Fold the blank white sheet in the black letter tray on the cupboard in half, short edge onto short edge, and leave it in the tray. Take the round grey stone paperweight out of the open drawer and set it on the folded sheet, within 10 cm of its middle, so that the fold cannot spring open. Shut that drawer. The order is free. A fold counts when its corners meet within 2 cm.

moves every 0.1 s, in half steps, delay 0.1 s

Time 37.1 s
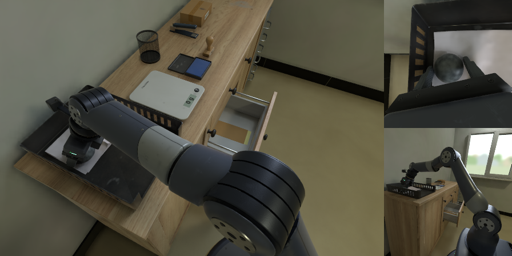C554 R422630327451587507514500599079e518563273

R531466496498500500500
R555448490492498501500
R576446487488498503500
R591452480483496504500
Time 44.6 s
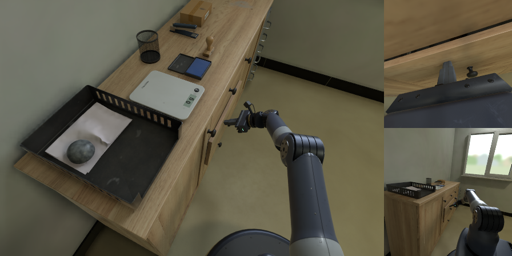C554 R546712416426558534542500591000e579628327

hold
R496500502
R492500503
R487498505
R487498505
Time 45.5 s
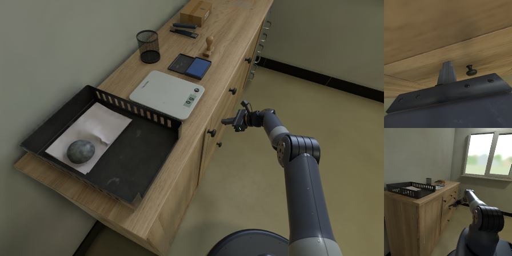C554 R543712417426558534542500591000e578630328

R489498505
R489498505
R485498506
R500498500
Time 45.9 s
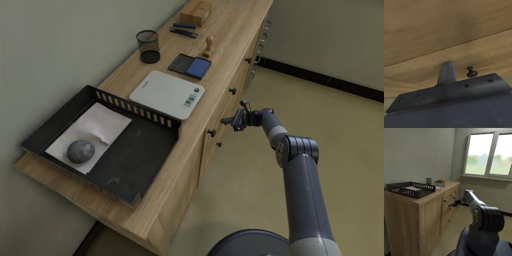C554 R542712418426558534542501591000e577631328

hold
hold
R498500498
hold
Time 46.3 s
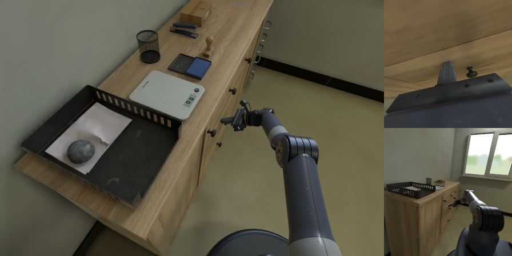C554 R542712418426558534542500591000e577630328

hold
R517498490
R536494482500500500540
R555478476502500500540
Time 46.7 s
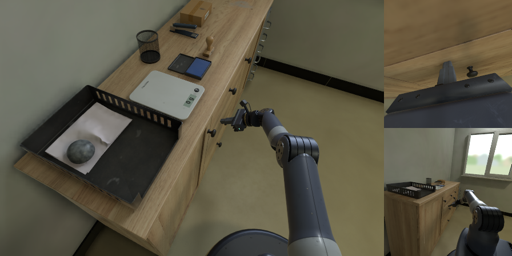C554 R543712417426558534542500591000e578630328

R562464471500500500540
R562456469500500500540
R556458472500500500540
R543466479500500500540
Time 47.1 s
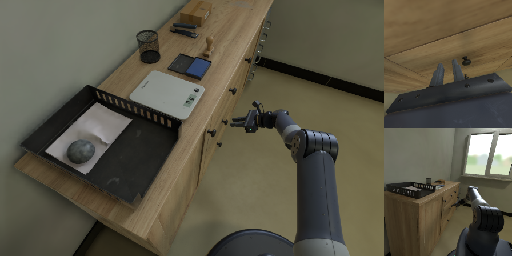C554 R556706411426557535542500591027e585619326

R528478487500498500540
R513488493500498500540
R502494496500500500540
R498498498500500500540
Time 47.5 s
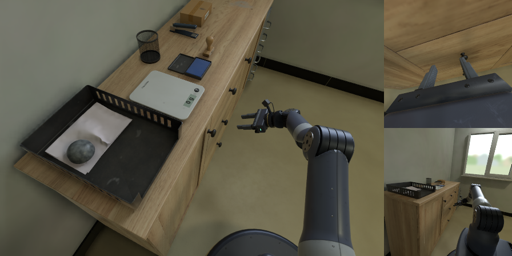C554 R563701408425557534542500591063e589614324

R498500500500500500538
hold
hold
R500498498
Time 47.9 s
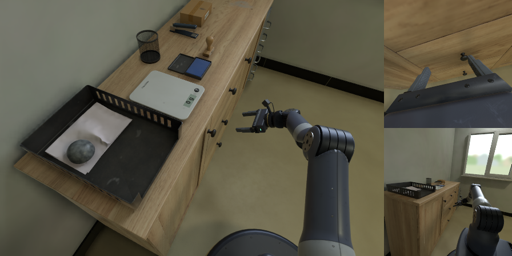C554 R562701408426557534542500591099e589614324

hold
hold
hold
hold
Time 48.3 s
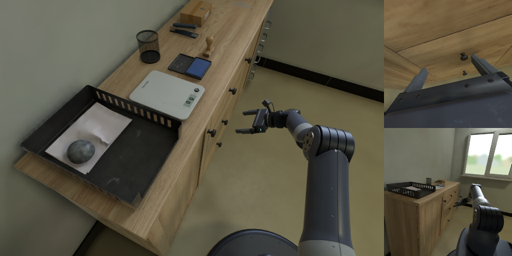C554 R562701408426557534542500591110e589614324

hold
hold
hold
hold
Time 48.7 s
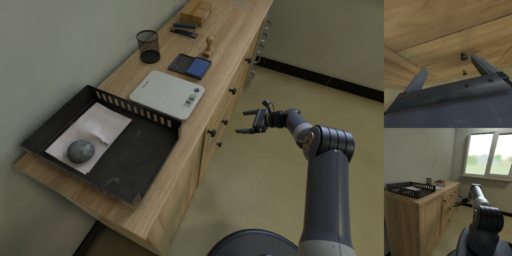C554 R562701408426557534542500591110e589614324

hold
hold
hold
hold
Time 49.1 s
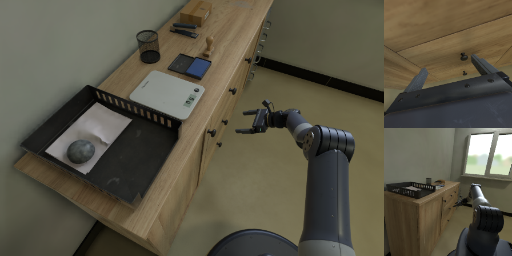C554 R562701408426557534542500591110e589614324

done
